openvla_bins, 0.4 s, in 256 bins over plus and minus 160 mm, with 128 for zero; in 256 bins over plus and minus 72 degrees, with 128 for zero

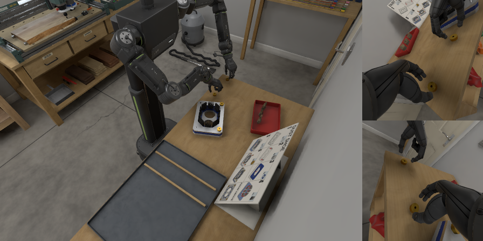R 215 -194 1405, 5 63 78, 99 -15 6, 37, tips 13 15 104, 20 64 105, 5 64 105, -8 34 55, -18 33 50. L 323 -309 1492, 5 63 78, -40 -70 59, 37, tips 13 -14 105, 20 -64 105, 5 -64 105, -8 -34 55, -18 -33 50. Base. Camera 1873, -5 -63 -78

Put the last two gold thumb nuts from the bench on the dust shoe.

128 131 131 128 128 128 118 128 128 128 128 128 128 128 128 128 128 128 128 128 128 128 128 130 130 128 128 128 118 128 128 128 128 128 128 128 128 128 128 128 128 128 128 128 128 128 128
